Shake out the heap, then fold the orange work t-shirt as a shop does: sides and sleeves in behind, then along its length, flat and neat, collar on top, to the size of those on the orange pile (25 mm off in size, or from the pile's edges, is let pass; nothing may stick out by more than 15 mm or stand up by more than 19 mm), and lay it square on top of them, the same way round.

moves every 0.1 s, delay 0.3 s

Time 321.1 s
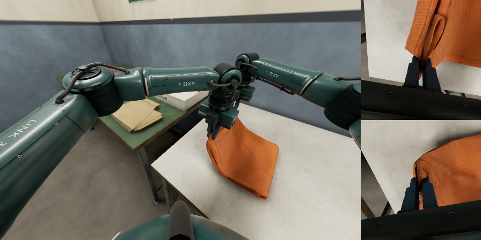C538 R562578367501600500576499434008e592532300 L528579326499600500576500435008e456526308 E500538

R505468494502501503500 L503468497503501503500
R504468495503502503500 L502468498504501504500
R503468495503502504500 L501468499504502504500
R503467496504502505500 L501468498503503504500
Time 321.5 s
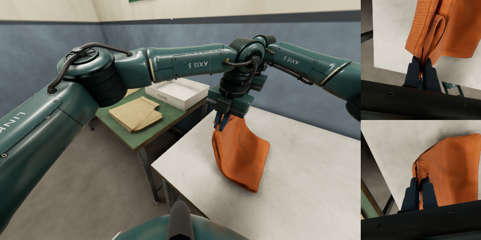C538 R565565364497600503575504434008e597527296 L531565323496600502575505434008e461518304 E500538

R503467496504503504500 L500467499504502505500e512474483
R502467496504503504500 L499467499504502505500e511471480
R502468496503502504500 L499467499504502504500e510473480
R502473497503502503500 L499473499503502503500e508482485
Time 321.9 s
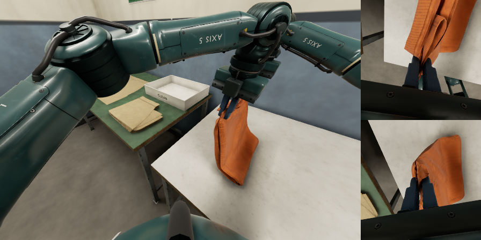C538 R566552362491599508573512433007e599522293 L532552323491599508573512433008e465511300 E500538

R501481498502501502500 L499481500502501503500e507489489
R501490499 L499490500501501502500e504496495
R500497500 Le501499498
hold
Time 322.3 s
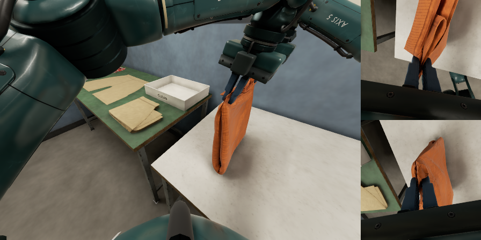C538 R567539360487598513570519431007e600518291 L531539322486598513570519431008e469500293 E500538

hold
hold
hold
hold
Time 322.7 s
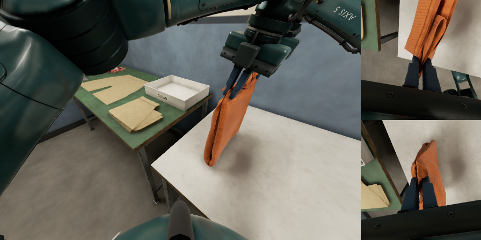C538 R567536360486598514570520431007e600517291 L531537322484598514569521431008e470499291 E500538

hold
hold
hold
hold
